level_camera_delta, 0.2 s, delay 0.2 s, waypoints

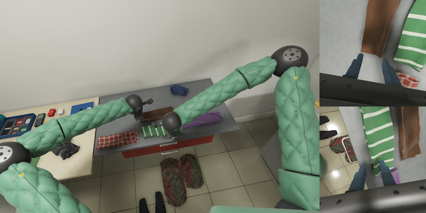R -1 796 504, -5 93 37, -15 -38 91, 32. L -179 789 628, -2 93 38, 18 38 -91, 45. Base. Camera 1645, -6 75 65, 100 7 0

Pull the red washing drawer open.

R492517439499498505496 L501500500 B500500500
